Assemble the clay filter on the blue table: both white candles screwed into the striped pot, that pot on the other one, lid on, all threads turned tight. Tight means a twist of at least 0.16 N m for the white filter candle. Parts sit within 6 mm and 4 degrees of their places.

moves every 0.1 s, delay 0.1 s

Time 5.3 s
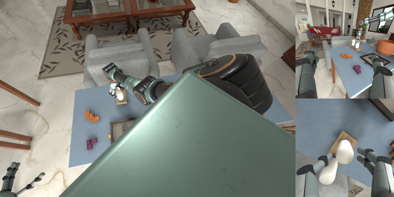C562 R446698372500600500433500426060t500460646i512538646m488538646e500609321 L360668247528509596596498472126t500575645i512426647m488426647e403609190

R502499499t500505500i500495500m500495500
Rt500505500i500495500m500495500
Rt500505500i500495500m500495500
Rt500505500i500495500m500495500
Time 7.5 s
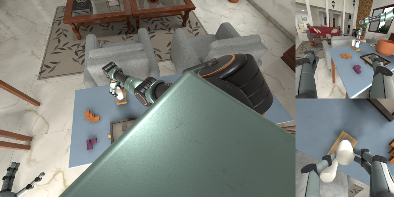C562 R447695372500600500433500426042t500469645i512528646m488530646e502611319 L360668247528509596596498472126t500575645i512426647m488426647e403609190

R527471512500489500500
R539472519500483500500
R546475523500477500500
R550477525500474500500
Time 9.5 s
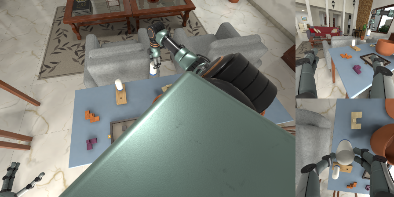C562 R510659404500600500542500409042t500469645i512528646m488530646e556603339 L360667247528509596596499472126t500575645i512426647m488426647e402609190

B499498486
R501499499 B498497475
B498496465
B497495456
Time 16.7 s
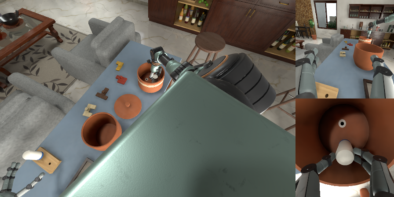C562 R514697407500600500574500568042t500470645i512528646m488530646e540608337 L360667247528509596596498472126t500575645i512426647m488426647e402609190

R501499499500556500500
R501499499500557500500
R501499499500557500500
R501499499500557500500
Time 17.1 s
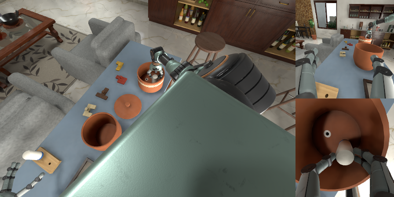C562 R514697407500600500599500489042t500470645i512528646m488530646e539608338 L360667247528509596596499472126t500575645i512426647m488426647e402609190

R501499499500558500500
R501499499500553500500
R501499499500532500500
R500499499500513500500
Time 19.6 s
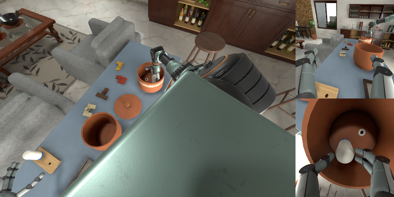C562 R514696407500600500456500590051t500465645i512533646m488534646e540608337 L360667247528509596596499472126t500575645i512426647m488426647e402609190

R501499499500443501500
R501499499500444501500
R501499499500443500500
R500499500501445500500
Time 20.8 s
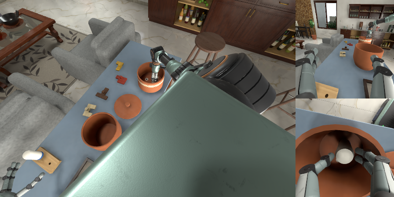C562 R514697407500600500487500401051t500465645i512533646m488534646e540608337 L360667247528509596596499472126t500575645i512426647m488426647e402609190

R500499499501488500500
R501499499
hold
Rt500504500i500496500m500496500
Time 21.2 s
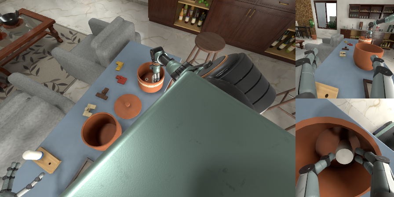C562 R514697407500600500517500401051t500465645i512533646m488534646e540608337 L360667247528509596596499472126t500575645i512426647m488426647e402609190

R501500499t500505500i500495500m500495500
R501501499500501501500t500505500
R501500499500506501500t500499500i500495500m500495500
R501499499500514500500t500501500i500499500m500499500
R501500499499531500500t500506499i500496499m500496499
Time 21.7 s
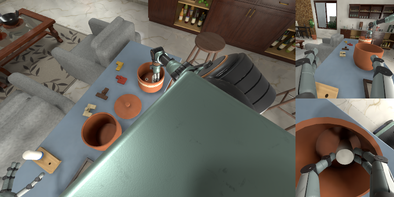C562 R514697407499600500513501401045t500468646i512530647m488530647e540608337 L360667247528509596596499472126t500575645i512426647m488426647e402609190

R500500499499547500500t500512497i500494498m500493498
R500500499500554500500t500515496i500491498m500490498
R500499499500554500500
R501499499500555500500i500491498m500490498
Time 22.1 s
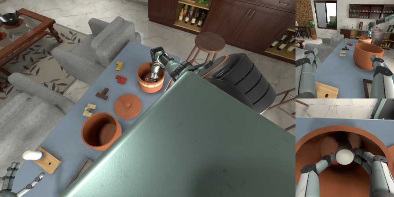C562 R514697407500600500452500412042t500469645i512528646m488529646e540608338 L360667247528509596596498472126t500575645i512426647m488426647e402609190

R501499499500555500500
R500499499500555500500
R500499499500555500500
R501499499500555500500
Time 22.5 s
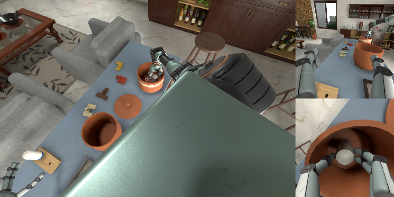C562 R514697407500600500403500476042t500469645i512528646m488529646e539608338 L360667247528509596596499472126t500575645i512426647m488426647e402609190

R501499499500556500500
R501499499500556500500
R501499499500556500500
R501499499500556500500
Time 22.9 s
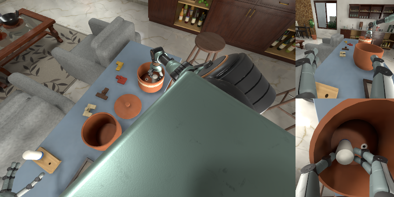C562 R514698407500600500417500556042t500469645i512528646m488529646e539608338 L360667247528509596596499472126t500575645i512426647m488426647e402609190

R501499499500556500500
R501499499500554500500
R501499499500556500500
R501499499500556500500
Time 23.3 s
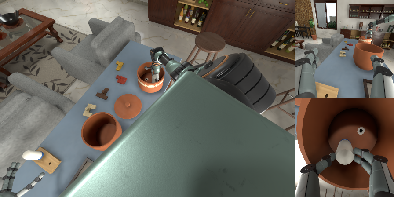C562 R514698407500600500496500600042t500469645i512528646m488529646e539608338 L360667247528509596596498472126t500575645i512426647m488426647e402609190

R501499499500556500500
R501499499500557500500
R501499499500556500500
R501499499500555500500
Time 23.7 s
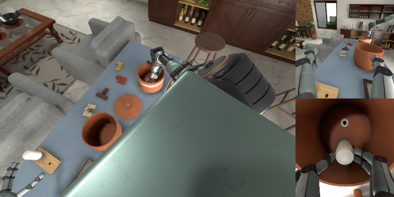C562 R514698407500600500565500576042t500469645i512528646m488529646e539608338 L360667247528509596596498472126t500575645i512426647m488426647e402609190

R501499499500555500500
R501499499500555500500
R501499499500555500500
R501499498500555500500
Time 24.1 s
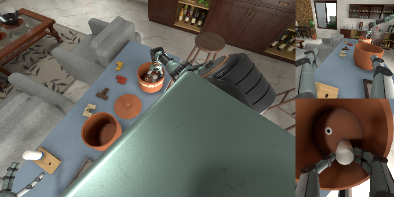C562 R514698407500600500600500502042t500469645i512528646m488529646e539608338 L360667247528509596596498472126t500575645i512426647m488426647e402609190

R501499498500555500500
R501499498500554500500
R501499498500539500500
R501499498500517500500
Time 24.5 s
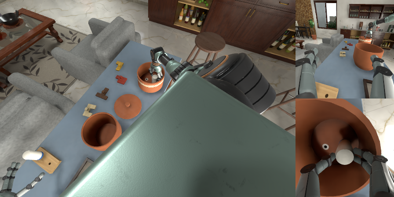C562 R514698407500600500569500428042t500469645i512528646m488529646e539608337 L360667247528509596596499472126t500575645i512426647m488426647e402609190

hold
hold
R501498499t500509498i500494499m500493499
R501497499500497500500t500502500i500499500m500498500
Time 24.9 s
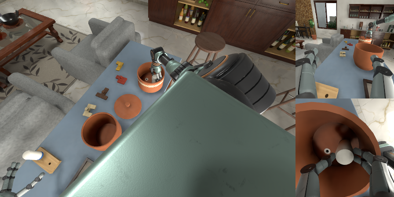C562 R514698407500600500557500418042t500469645i512528646m488529646e539608337 L360667247528509596596499472126t500575645i512426647m488426647e402609190

R501496498500484500500t500499500i500501500m500501500
R501496499500469500500t500498500i500502500m500503500
R500497499500455500500t500497500i500504500m500504500
R500498499500447500500i500503500
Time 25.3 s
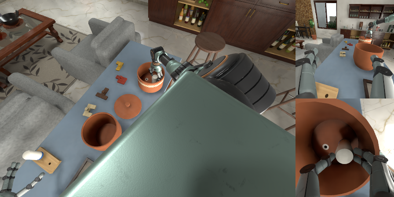C562 R514697407500600500581500441046t500467645i512530646m488530647e540608337 L360667247528509596596499472126t500575645i512426647m488426647e402609190

R500499499500445500500
R501499500501443500500i500502500m500502500
R501499499501443501500
R501499499500445500500
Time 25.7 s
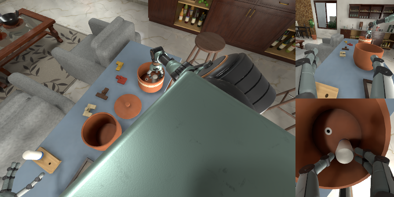C562 R514697407500600500598500521051t500465645i512532646m488533647e540608337 L360667247528509596596498472126t500575645i512426647m488426647e402609190

R501499499500444500500i500501500
R500498499500444500500
R501499499500445500500
R501499499500444500500
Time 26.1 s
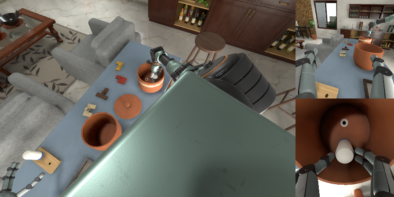C562 R514697407500600500548500588051t500465645i512533646m488534647e540608337 L360667247528509596596499472126t500575645i512426647m488426647e402609190

R501499499500444500500
R501499499500444500500
R501499499500443500500
R500499499500444500500
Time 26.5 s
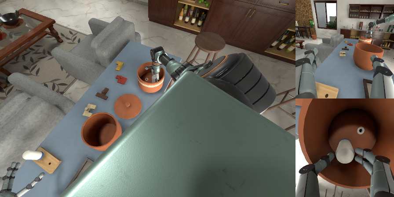C562 R514697407500600500466500594051t500465645i512533646m488534647e540608337 L360667247528509596596499472126t500575645i512426647m488426647e402609190

R500499499500444500500
R501499499500445500500
R501499499500445500500
R501498499500443500500
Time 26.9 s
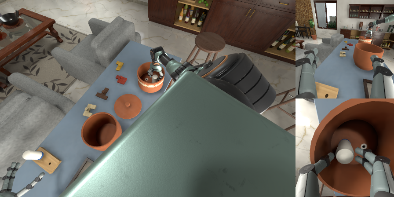C562 R514697407500600500407500536051t500465645i512533646m488534647e540608337 L360667247528509596596498472126t500575645i512426647m488426647e402609190

R501498499500444500500
R501499500500443500500
R501499500500443500500
R500499499500444500500
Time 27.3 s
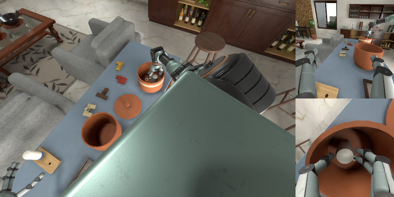C562 R514697407500600500412500453051t500465645i512533646m488534647e540608337 L360667247528509596596499472126t500575645i512426647m488426647e402609190

R500499499500444500500
R501499499500445500500
R501500499500444500500
R501500499500447500500
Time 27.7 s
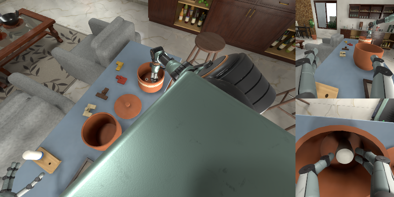C562 R514697407500600500476500403051t500465645i512533646m488534647e540608338 L360667247528509596596499472126t500575645i512426647m488426647e402609190

R500500499500467501500
R500499499500489501500
hold
hold
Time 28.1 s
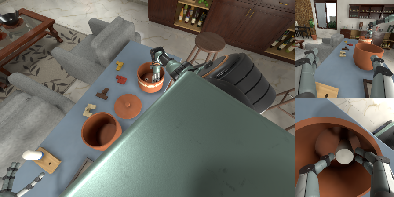C562 R514697407500600500516500401051t500465645i512533646m488534647e539608338 L360667247528509596596499472126t500575645i512426647m488426647e402609190

R501500499t500504500i500496500m500496500
R501501499t500505500m500495500
R500500499500505500500t500505500i500495500
R500499499500514500500t500499500i500495500m500495500
R501499499500531500500t500499500i500499500m500499500
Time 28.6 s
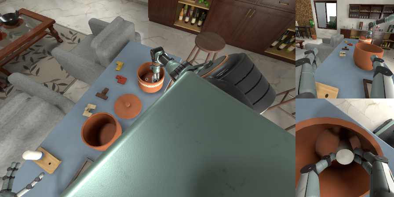C562 R514698407500600500510500401045t500468646i512530646m488530647e539608338 L360667247528509596596499472126t500575645i512426647m488426647e402609190

R501499499500547500500t500506499i500497500m500497500
R501499499500555500500t500512498i500495499m500494499
R501500499500556500500t500516496i500491498m500490497
R500500499500555500500
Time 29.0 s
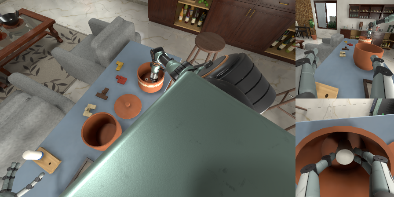C562 R514698407500600500444500417043t500469646i512529647m488529647e539608338 L360667247528509596596499472126t500575645i512426647m488426647e402609190

R500499499500556500500t500514496i500490497m500488497
R500499499500556500500i500490498
R500499499500556500500
R500499499500555500500
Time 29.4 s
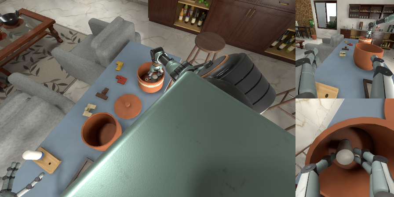C562 R514698407500600500401500486042t500470645i512529646m488529646e539608338 L360667247528509596596499472126t500575645i512426647m488426647e402609190

R501499499500555500500
R501499499500556500500
R501499499500556500500
R501499499500555500500
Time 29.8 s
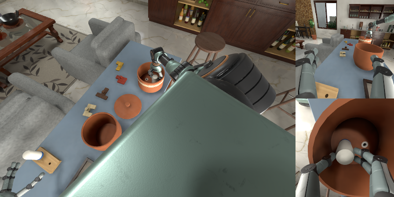C562 R514698407500600500424500565042t500470645i512529646m488529646e539608338 L360667247528509596596499472126t500575645i512426647m488426647e402609190

R501499499500555500500
R501499499500555500500
R501499499500556500500
R501499499500556500500
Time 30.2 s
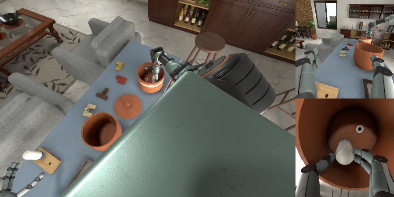C562 R514698407500600500497500600042t500470645i512529646m488529646e539608338 L360667247528509596596498472126t500575645i512426647m488426647e402609190

R501499499501556500500
R501499499501555500500
R501499499500556500500
R501499499500556500500
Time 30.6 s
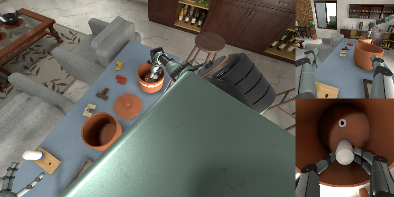C562 R514698407500600500573500569042t500470645i512529646m488529646e539608337 L360667247528509596596499472126t500575645i512426647m488426647e402609190

R501499499500554500500
R501499499500555500500
R501499499500556500500
R501499498500555500500
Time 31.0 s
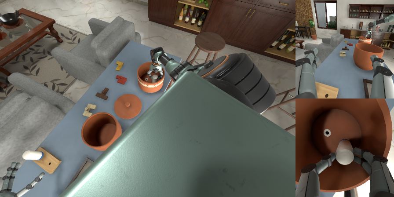C562 R514698407500600500600500493042t500470645i512529646m488529646e539608338 L360667247528509596596498472126t500575645i512426647m488426647e402609190

R501499498500556500500
R501499498500554500500
R501499498500540500500
R501499498500517500500
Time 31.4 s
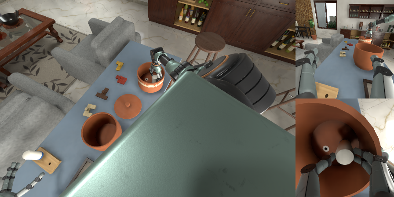C562 R514698407500600500564500423042t500469645i512528646m488529646e539608337 L360667247528509596596499472126t500575645i512426647m488426647e402609190

hold
R501499499500500500500
hold
Rt500513497i500491498m500491498
Rt500506499i500496499m500496499
R501497498t500499500i500501500m500501500
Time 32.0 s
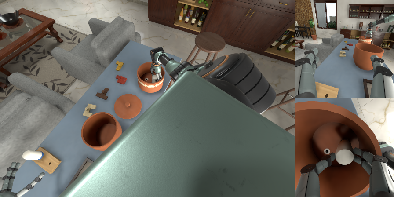C562 R514698407500600500558500419042t500469645i512528646m488529646e539608338 L360667247528509596596498472126t500575645i512426647m488426647e402609190

R501496498500489500500t500498500i500502500m500502500
R500496499500474500500t500498500i500503500m500503500
R500497499500460500500t500498500i500504500m500504500
R500498499500449500500t500498500i500503500m500503500
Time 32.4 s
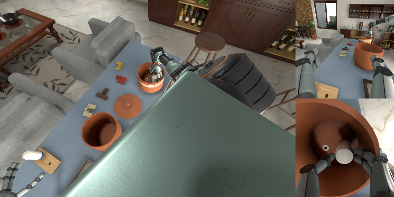C562 R514697406500600500577500436047t500466646i512530646m488531646e539608337 L360667247528509596596499472126t500575645i512426647m488426647e402609190

R501499499500444500500t500499500i500503500m500503500
R501499500500444500500
R501499500500443500500i500501500
R501498499500443501500
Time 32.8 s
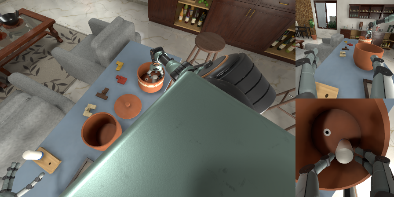C562 R514697407500600500599500514051t500465646i512533646m488533646e539608338 L360667247528509596596498472126t500575645i512426647m488426647e402609190

R501499499500443501500
R501499499500444500500
R500499499500444500500
R500500499500445500500
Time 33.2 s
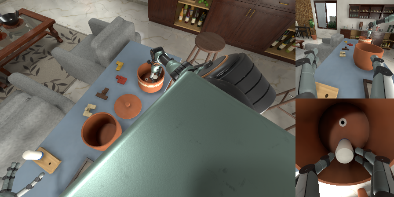C562 R514697407500600500554500584051t500465646i512533646m488534646e539608338 L360667247528509596596499472126t500575645i512426647m488426647e402609190

R500500499500460500500
R501500499500484500500
R501499499
hold
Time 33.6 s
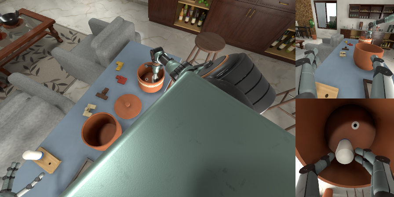C562 R514698407500600500511500599051t500465646i512533646m488534646e539608338 L360667247528509596596499472126t500575645i512426647m488426647e402609190

Rt500502500i500499500m500499500
R501500499t500505500i500495500m500495500
R501501499
R500500499500504501500t500505500
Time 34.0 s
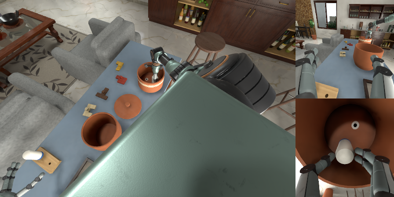C562 R514698407500600500511500599047t500468646i512531646m488532646e539608338 L360667247528509596596499472126t500575645i512426647m488426647e402609190

R501499499500510501500t500499500i500501500m500495500
R501500499500524500500t500504499i500498500m500498500
R501500500500539500500t500509498i500494499m500494499
R500499499500548500500t500515496i500489498m500492498
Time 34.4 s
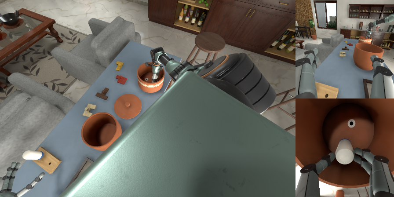C562 R514698407500600500538501593045t500468646i512531647m488529647e539607338 L360667247528509596596499472126t500575645i512426647m488426647e402609190

R500499499501550500500m500491498
R501499500500552500500t500514497i500489498m500490498
R501499500500552500500
R501499500500551500500
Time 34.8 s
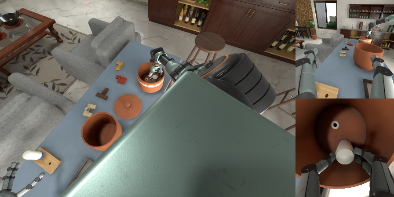C562 R514698407499600500591501542042t500470645i512529646m488529646e539608338 L360667247528509596596499472126t500575645i512426647m488426647e402609190

R501499499500551500500
R501499499500551500500
R501499499500550499500
R501499499500552500500
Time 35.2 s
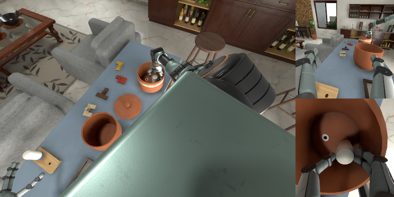C562 R514698407500600500594500467042t500470645i512529647m488529646e539608338 L360667247528509596596499472126t500575645i512426647m488426647e402609190

R501499499500551500500
R501500498499536500500
R501501498499516500500
hold
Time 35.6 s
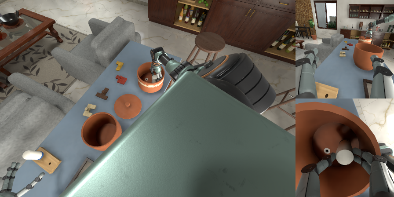C562 R514698407500600500560500420041t500470645i512527646m488529647e539607338 L360667247528509596596499472126t500575645i512426647m488426647e402609190

R499501497500501500500i500493498m500489497
hold
hold
R499500497t500512497i500494499m500490498
R499498497t500505499i500497499m500495499
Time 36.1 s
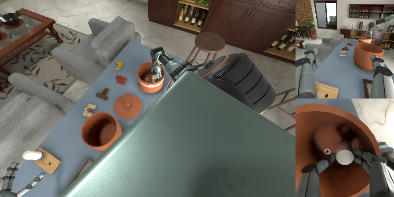C562 R514698407500600501559501419041t500470645i512527646m488529646e539608338 L360667247528509596596499472126t500575645i512426647m488426647e402609190

R500494497t500499500i500501500m500501500
R500488498t500498500i500502500m500502500
R500478498500499500500t500497500i500503500m500504500
R500471498500497500500t500495500i500506500m500506500
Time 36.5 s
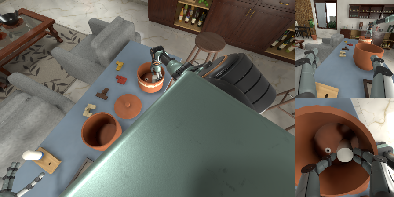C562 R514694407500600500558500419043t500469645i512528646m488530646e541608337 L360667247528509596596498472126t500575645i512426647m488426647e402609190

R498470497500492500500i500506500m500504500
R494473497500486500500
R488480496499475500500
R484489495499466500500
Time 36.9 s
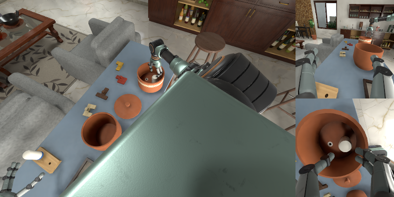C562 R512682406500600501572500430052t500465645i512534646m488534646e547608336 L360667247528509596596499472126t500575645i512426647m488426647e402609190

R481495493500460500500
R478497492500455500500
R479498493500455500500
R479500492500455500500
